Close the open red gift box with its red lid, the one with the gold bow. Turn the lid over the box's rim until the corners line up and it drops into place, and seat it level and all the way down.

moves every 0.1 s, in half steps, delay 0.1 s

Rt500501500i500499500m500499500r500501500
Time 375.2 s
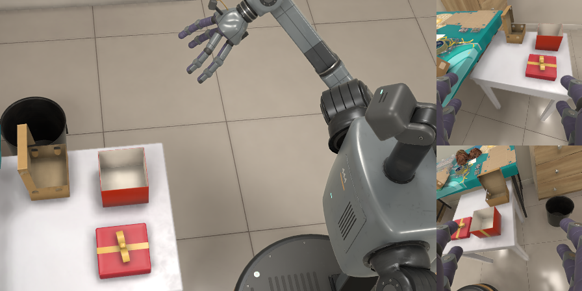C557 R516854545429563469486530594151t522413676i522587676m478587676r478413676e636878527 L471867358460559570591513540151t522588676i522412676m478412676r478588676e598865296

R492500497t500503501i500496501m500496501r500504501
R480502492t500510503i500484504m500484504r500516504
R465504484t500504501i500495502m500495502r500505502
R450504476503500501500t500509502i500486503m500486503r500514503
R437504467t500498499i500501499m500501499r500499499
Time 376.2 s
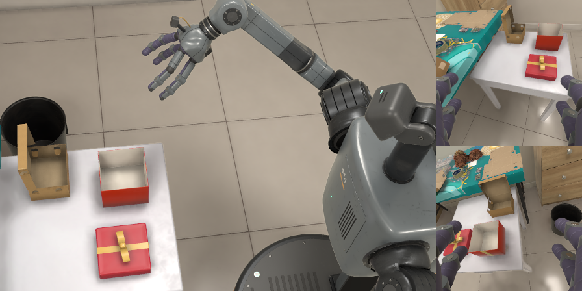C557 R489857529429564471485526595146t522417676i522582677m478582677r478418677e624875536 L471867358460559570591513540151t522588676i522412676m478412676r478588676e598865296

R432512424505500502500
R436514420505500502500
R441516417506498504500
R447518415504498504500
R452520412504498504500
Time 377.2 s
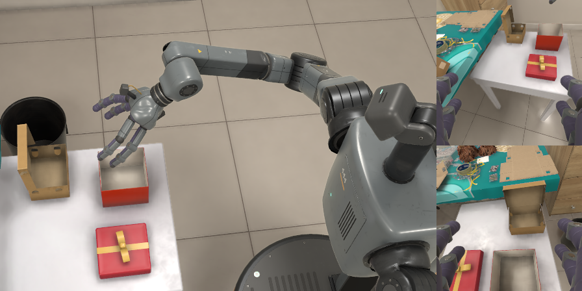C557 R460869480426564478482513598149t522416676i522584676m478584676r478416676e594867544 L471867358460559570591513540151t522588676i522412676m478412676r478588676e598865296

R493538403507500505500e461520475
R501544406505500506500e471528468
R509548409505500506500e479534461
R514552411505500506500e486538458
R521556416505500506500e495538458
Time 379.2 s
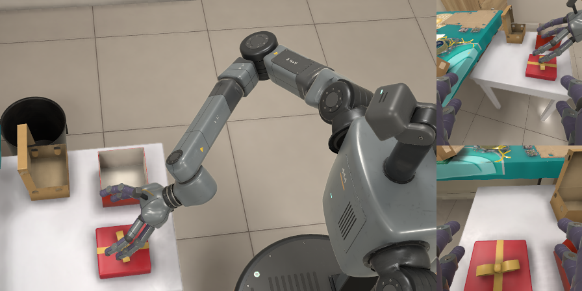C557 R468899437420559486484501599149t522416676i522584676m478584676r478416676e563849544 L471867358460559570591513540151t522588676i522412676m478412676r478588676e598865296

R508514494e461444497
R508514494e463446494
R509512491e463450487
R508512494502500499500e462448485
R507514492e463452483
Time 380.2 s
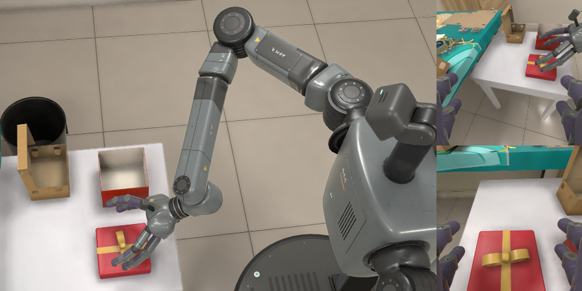C557 R473908432420558486483501599149t522416676i522584676m478584676r478416676e539816534 L471867358460559570591513540151t522588676i522412676m478412676r478588676e598865296

R511520495e460448451
R509516496e471466459
R505508497e482478473
Re492492488
Le500502500
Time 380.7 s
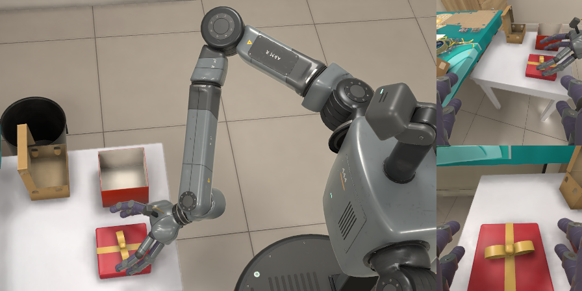C557 R475911431420558486483501599149t522416676i522584676m478584676r478416676e533808526 L471867358460559570591513540151t522588676i522412676m478412676r478588676e598865296

hold
R502502499
hold
hold
R499510498e486484476
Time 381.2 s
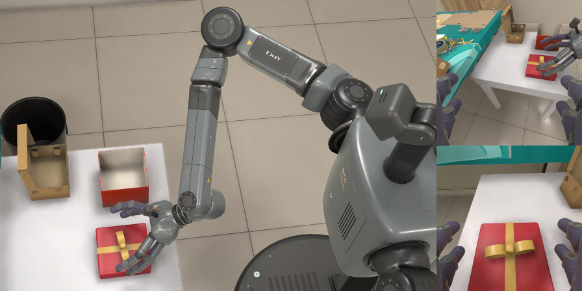C557 R475911431420559486483501599149t522416676i522584676m478584676r478416676e533808526 L471867358460559570591513540151t522588676i522412676m478412676r478588676e598865296

R495522498e473468451
R492530497e468464435
R491534500502502499500t500505500i500496500m500496500r500504500e468466431
R492532502t500513500i500488500m500488500r500511500e472470434
R494528501r500511500e478478437
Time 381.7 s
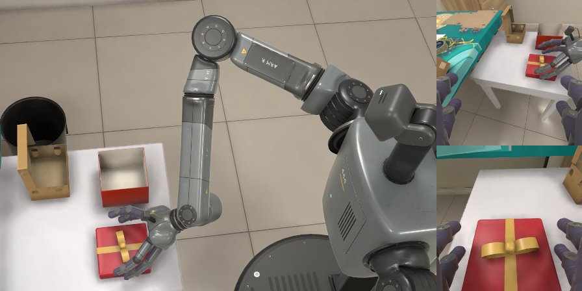C557 R473918431420559487484500599143t522419676i522581676m478581676r478419676e527801513 L471867358460559570591513540151t522588676i522412676m478412676r478588676e598865296

R496518500t500508500i500489500m500489500r500511500e487484460
R500512500t500504499i500496499m500502500r500498500e493494477
Rt500501500i500501500m500497501r500503501e496498488
R501506502t500495501i500498501m500492502r500508502
Rt500494501
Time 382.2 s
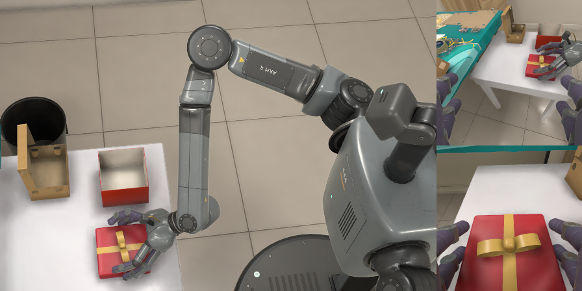C557 R473922431420559487484500599122t522430676i522571676m478578675r478422675e524797504 L471867358460559570591513540151t522588676i522412676m478412676r478588676e598865296

hold
hold
R498486501e507502519
R496470502e516504546
R490452507501500502500e525502564
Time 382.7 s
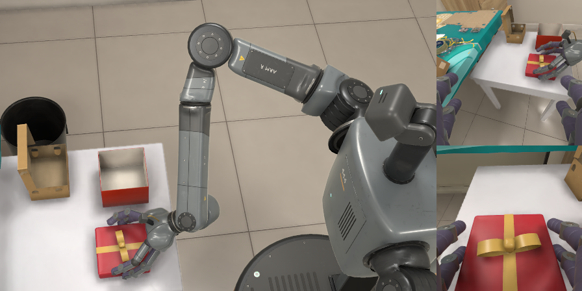C557 R472920431420559487484500599124t522424677i522568677m478577675r478423675e524798505 L471867358460559570591513540151t522588676i522412676m478412676r478588676e598865296

R485438514503500501500e534502573
R477428525503500501500e546504589
R468420538504500503500e555500589
R467424559504500503500e568508593
R471434572504500503500e581524601
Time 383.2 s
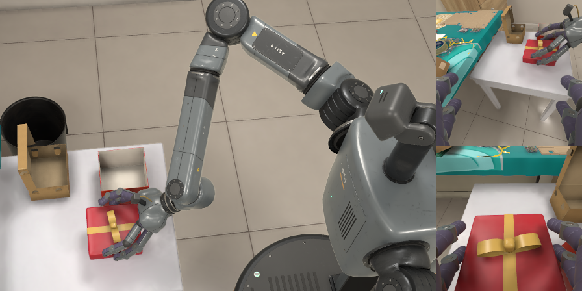C557 R466902438420559489484497599124t522424677i522568677m478577675r478423675e535798526 L471867358460559570591513540151t522588676i522412676m478412676r478588676e598865296

R478448587503500505500e590524596
R490466597504500507500e593518584
R503482597501500506500e601522578
R513492594500500504500
R524502584499500503500
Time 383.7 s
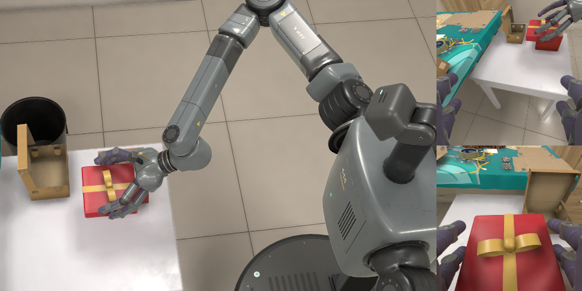C557 R463891463417555490484494599124t522424677i522568677m478577675r478423675e560804551 L471867358460559570591513540151t522588676i522412676m478412676r478588676e598865296

R527506573499500503500
R526506561
R522506549
R519504533e548518512
R511504522e528504506
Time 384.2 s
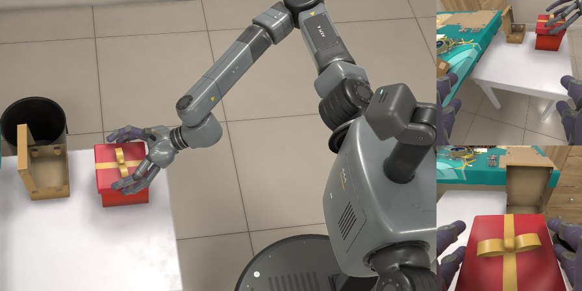C557 R470892480417554490484494599124t522424677i522568677m478577675r478423675e587816562 L471867358460559570591513540151t522588676i522412676m478412676r478588676e598865296

R505504511e511498504
hold
hold
hold
hold
hold
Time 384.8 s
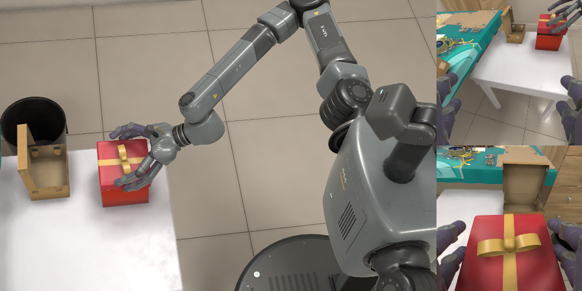C557 R471893482416554490484494599124t522424677i522568677m478577675r478423675e591816563 L471867358460559570591513540151t522588676i522412676m478412676r478588676e598865296

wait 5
R500500500
R503506501
R503510501
R503510501
R500510500
R496510502
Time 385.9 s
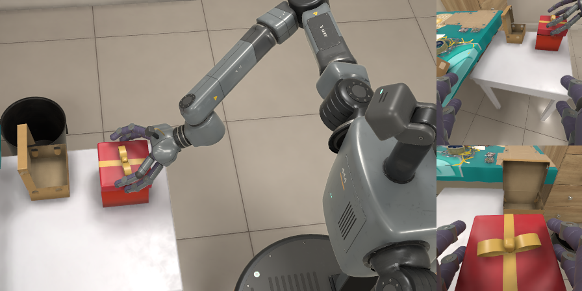C557 R471895482416554490484494599124t522424677i522568677m478577675r478423675e590816563 L471867358460559570591513540151t522588676i522412676m478412676r478588676e598865296

R496508504
R494506505
R494504505
R495502503499500498500
R495504503498500496500
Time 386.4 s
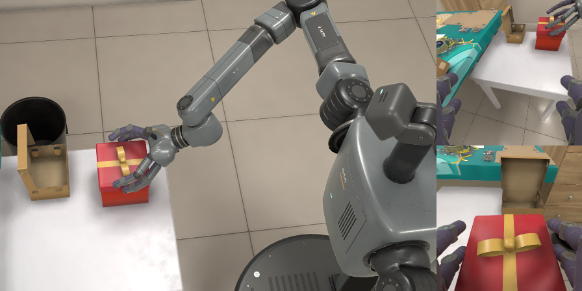C557 R470897483417554490484494599124t522424677i522568677m478577675r478423675e589816563 L471867358460559570591513540151t522588676i522412676m478412676r478588676e598865296

R495506503498500496500
R497508504498500496500
R497508504496500496500
R497510504495500494500
R496510502496500493500
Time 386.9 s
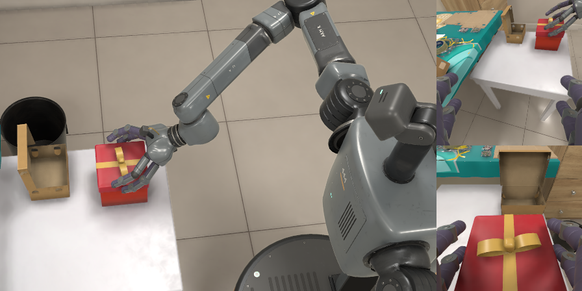C557 R469899484419557488484498599124t522424677i522568677m478577675r478423675e588816563 L471867358460559570591513540151t522588676i522412676m478412676r478588676e598865296

R498510501497500495500
R500510500
R500512500
R500512500
R500510500
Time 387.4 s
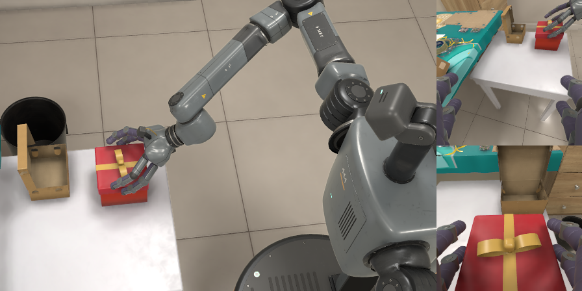C557 R468902484421560487484500599124t522424677i522568677m478577675r478423675e586815562 L471867358460559570591513540151t522588676i522412676m478412676r478588676e598865296

R500510500
R502510499
R502506499
hold
hold
hold
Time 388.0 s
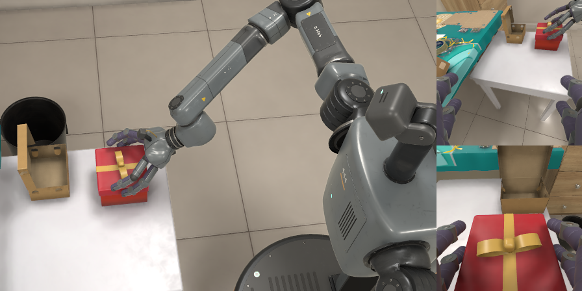C557 R468904484421559487484500599124t522424677i522568677m478577675r478423675e585815562 L471867358460559570591513540151t522588676i522412676m478412676r478588676e598865296

R500500500
hold
hold
hold
R500500500
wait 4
Rt500498500i500503500m500495502r500505502
R500502500t500494499i500510499m500502501r500498501
Rt500492499i500515499m500506501r500494501
Ri500513499m500507500r500494500
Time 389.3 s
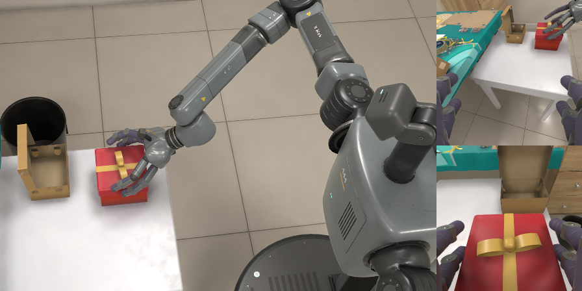C557 R468904484421560487484500599134t522421676i522574677m478579676r478421676e585815562 L471867358460559570591513540151t522588676i522412676m478412676r478588676e598865296

hold
Rm500501500
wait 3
R500498500
hold
R500496500
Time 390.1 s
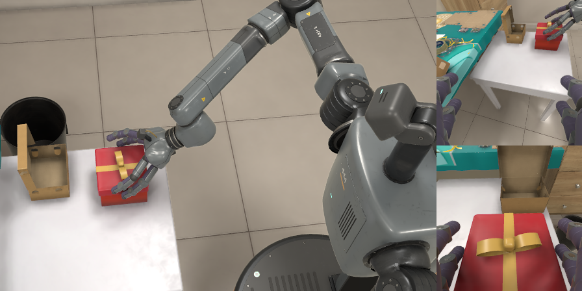C557 R468905484421560487484500599149t522416676i522584676m478584676r478416676e585815562 L471867358460559570591513540151t522588676i522412676m478412676r478588676e598865296

R500488500
R500480500
R500464500500500496500
R498450501501500493500
R496438502504500485500
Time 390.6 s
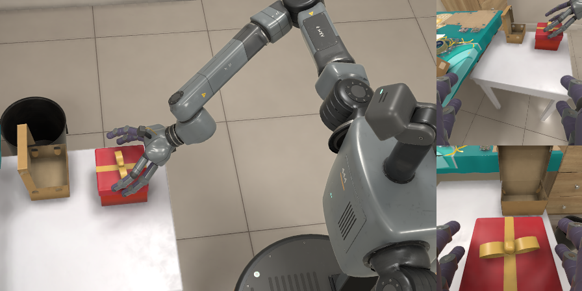C557 R468900484421561487484500599149t522416676i522584676m478584676r478416676e588815562 L471867358460559570591513540151t522588676i522412676m478412676r478588676e598865296

R498438501504500476500
R497450499503500474500
R496466497504500476500
R497480499504500480500
R497488499502500486500
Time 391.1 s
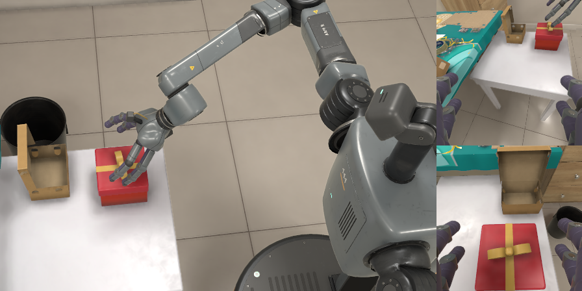C557 R468886484436576490484500599149t522416676i522584676m478584676r478416676e586814562 L471867358460559570591513540151t522588676i522412676m478412676r478588676e598865296

R500494500502500490500
R500498500501500493500
R500498500
hold
R500500500
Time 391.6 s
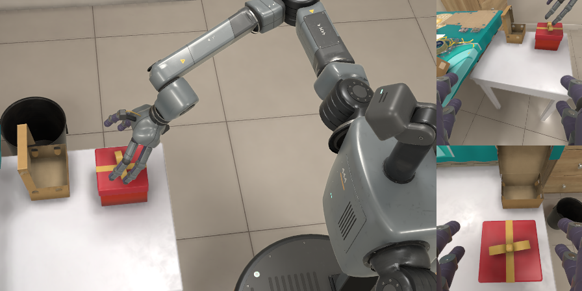C557 R468885484441581491484500599149t522416676i522584676m478584676r478416676e583813562 L471867358460559570591513540151t522588676i522412676m478412676r478588676e598865296

hold
hold
hold
hold
hold
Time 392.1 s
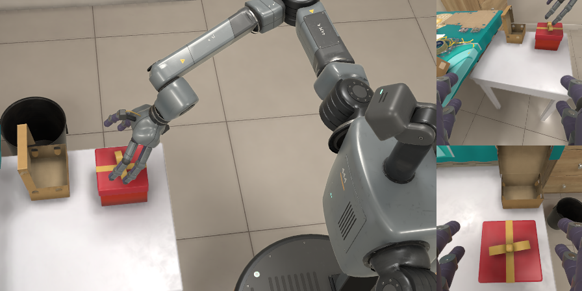C557 R468885484441581491484500599149t522416676i522584676m478584676r478416676e583813562 L471867358460559570591513540151t522588676i522412676m478412676r478588676e598865296

hold
hold
hold
hold
hold
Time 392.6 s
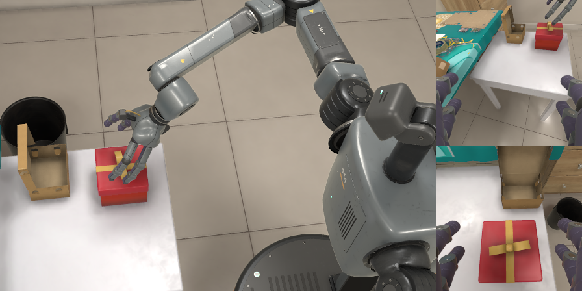C557 R468885484441580491484500599149t522416676i522584676m478584676r478416676e583813562 L471867358460559570591513540151t522588676i522412676m478412676r478588676e598865296

done
